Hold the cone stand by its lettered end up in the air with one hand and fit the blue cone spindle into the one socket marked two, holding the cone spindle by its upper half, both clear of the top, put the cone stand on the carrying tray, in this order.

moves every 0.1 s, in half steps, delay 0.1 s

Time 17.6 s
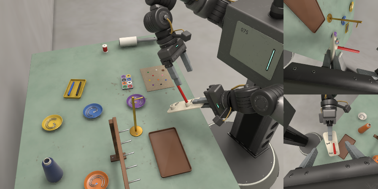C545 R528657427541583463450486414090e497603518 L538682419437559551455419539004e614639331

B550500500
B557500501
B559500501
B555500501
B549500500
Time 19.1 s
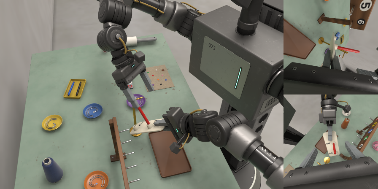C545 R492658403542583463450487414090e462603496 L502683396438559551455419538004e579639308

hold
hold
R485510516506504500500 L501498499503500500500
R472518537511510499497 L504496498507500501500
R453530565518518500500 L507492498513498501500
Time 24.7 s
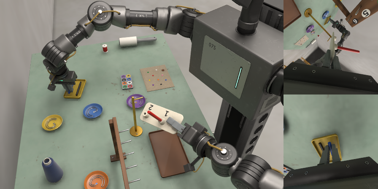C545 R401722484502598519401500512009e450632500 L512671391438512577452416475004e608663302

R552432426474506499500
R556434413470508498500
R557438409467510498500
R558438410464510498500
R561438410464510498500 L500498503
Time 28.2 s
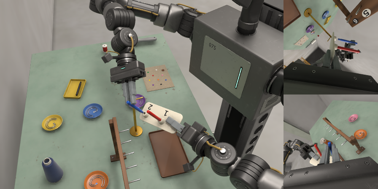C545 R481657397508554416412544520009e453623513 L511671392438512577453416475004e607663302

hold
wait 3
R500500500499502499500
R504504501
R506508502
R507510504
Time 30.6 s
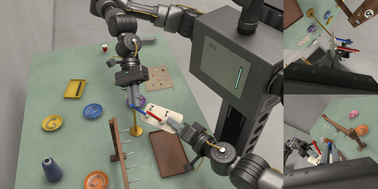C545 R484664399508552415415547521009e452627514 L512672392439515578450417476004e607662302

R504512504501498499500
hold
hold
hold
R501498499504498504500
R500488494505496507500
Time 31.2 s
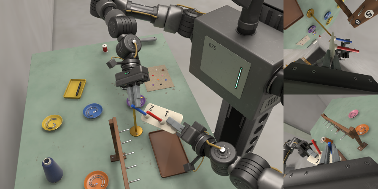C545 R485665399509551415415548520009e452628515 L512672392439515578450417477005e607662302

R497480492505496510500
R495480490503496508500
R495486493500498506500
hold
R497496500
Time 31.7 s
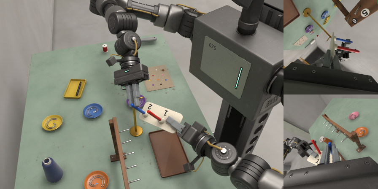C545 R484661397508554416412543519009e452624512 L511671391436511576454415474004e607663302

hold
hold
R499502501499502499500
R500506503500502497517
hold
R500502503
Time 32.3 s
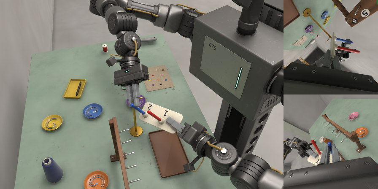C545 R484662398508554416412544520012e452625513 L511671392437511577453416474004e607663302

L500500500
R502498504
R501488520496502502500
R504478535493500505504 L504500501497502500500
R522470538499492510500 L518498500491508498500
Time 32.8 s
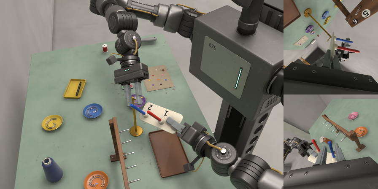C545 R484661400507553415412544520026e452625514 L511671391437512577453416474004e607663302

R544468528509482514516 L534498501486512495500
R561472506518474516500e518434471 L545498497483516495500
R567480490522470514515e520434451 L548500494483518495500
R568486483522468511500e519440439 L548498494483520495500
R566488483520466510514 L545498497483520495500
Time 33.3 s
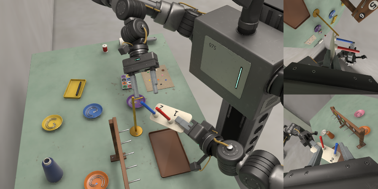C545 R496654403515562423406532507056e456615514 L520671391447524581448415490004e611657301

R564486485519466509500 L545496500483522495500
R567486485519464509514 L545498500483522495500
R570484484517464507500 L548498497486522495500
R570484484517462505507 L548498497487522497500
R567486485514462502500 L548498497488524495500
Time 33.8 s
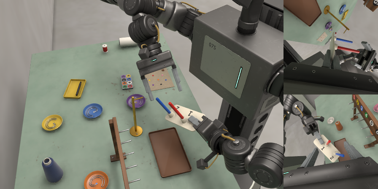C545 R512651399531574440405526484089e460604498 L531671390463537585445417511004e614651301

R567486485513462501500 L547496499488524495500
R567486485511462499500 L547496499490524496500e506476502
R570488484511462499500 L545494500491524498500
R572502479510464498500 L534482504493524496500
R571518474507470498500e527498430 L519470509496520496500
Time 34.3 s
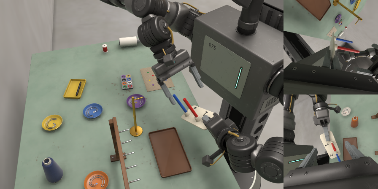C545 R528648395546580461414529458090e466599483 L542670390481545587446421529004e616646301

R558536474503482497500 L497460516497512497500
R544544477 L481458518
R532542483 L477462517500502500500
R521530489500500500500 L482472514
R511516494 L489484506
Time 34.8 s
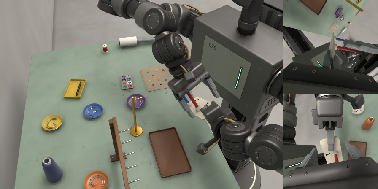C545 R540656390551580468420531449090e471602469 L541661393488547587448422535004e609640301

R505506497 L495492503
L499498501
hold
hold
R499500499500500500492
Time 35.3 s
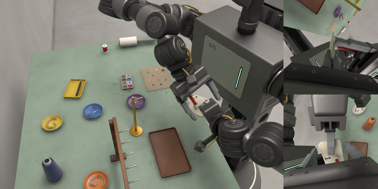C545 R541658389551580468420531449090e471603467 L540660394488547588448422535004e607640302

R499500499500500500460
R500500500500500500460
R500500500500500500460
R499500499500500500490
R499500499500500500490
R499500499500500500490
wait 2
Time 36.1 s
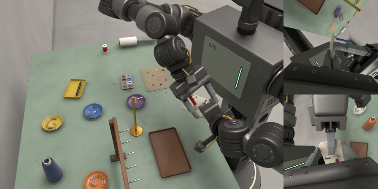C545 R541658389552580468420531449069e471603466 L540660394488547588447422534004e607640302

hold
hold
L501500501500500500524
hold
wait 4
R498506511 L502494491
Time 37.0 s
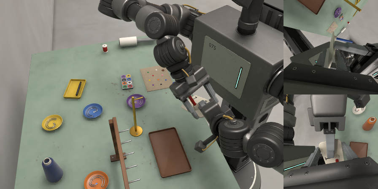C545 R541658389551580468420531449069e471603466 L540660394488547588447422534028e607640302

R495520527501502501500 L505484473
R485548535507504507500 L506476457
R471578530515506516500e500506494 L506474454
R460602512523508523500e515504468 L506478460
R454612494527512527500e529502446 L504484469
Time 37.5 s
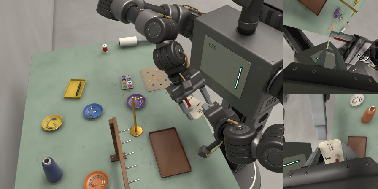C545 R537669395545585472417529453069e469605468 L541655386488547588447422534028e612639302

R452614482527514530500 L504490477
R450612478526514531500 L503490481
R452610479526514531500 L503490484
R451610480525514533500 L502490483
R453606480523514531500e559528419 L502492483
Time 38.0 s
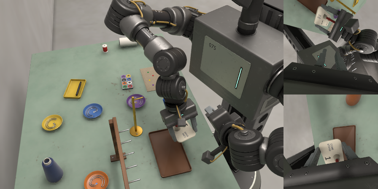C545 R525696391522597489407517468069e477608452 L542653381488547588447422534028e615638302

R456598480522514530500 L503492484
R464580484517512526500 L502492489
R472560489511508521500 L501494490
R480538493507504514500
R490520496
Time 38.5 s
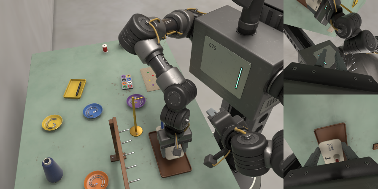C545 R517716387501600502402502478069e489616435 L542651377488547588447422534028e617637302

hold
hold
hold
R501510493
R502522486
R503532484
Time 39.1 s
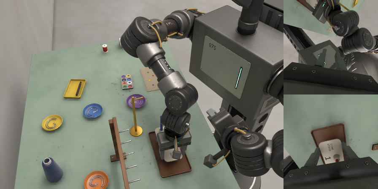C545 R516718386499600503402500478069e491618433 L542651378488547588447422534028e617637302

R504536490
R502534494
R500528497
R500522500
R500516500
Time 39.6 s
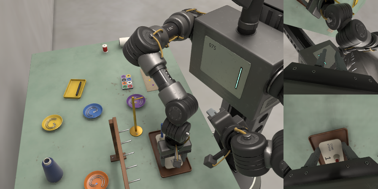C545 R517726383500600503402500478069e492625429 L542651377488547588447422534028e617637302

hold
hold
hold
R500502503500500500511
hold
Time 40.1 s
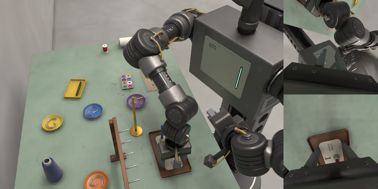C545 R517728383499600503402500478069e492626429 L542651378488547588447422534028e617637302

hold
hold
R500498500
R500486500
R500470500
R500446500e506456511
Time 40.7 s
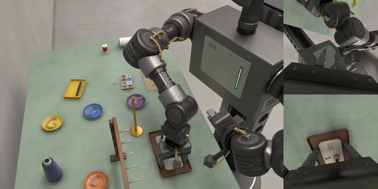C545 R517727384499600503402500478080e492626429 L542651377488547588447422534028e617637302

R500430500e508446515
R500414500e510438519
R501406501e510436525
R500402500e514434526
R501404501e516438525
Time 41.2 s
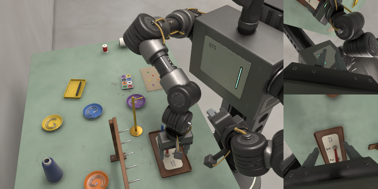C545 R517710383499600503402500478080e494613433 L542651377488547588447422534028e617637302

R501420501e514450520
R499442501e512462516
R500468500e509480508 L500500500
hold
R500498500
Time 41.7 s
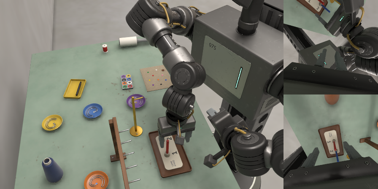C545 R517693384499600503402500478080e497602438 L542651378488547588447422534028e617637302

hold
hold
hold
hold
hold
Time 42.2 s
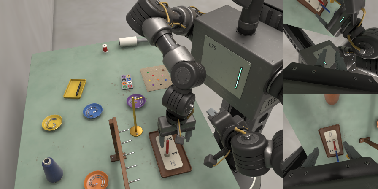C545 R517693384499600503402500478080e497602438 L542651377488547588447422534028e617637302

hold
hold
hold
hold
hold
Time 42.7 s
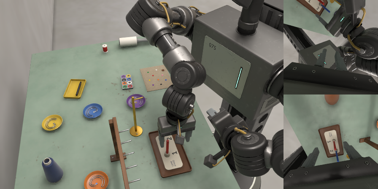C545 R517693384499600503402500478080e497602438 L542651377488547588447422534028e617637302

done
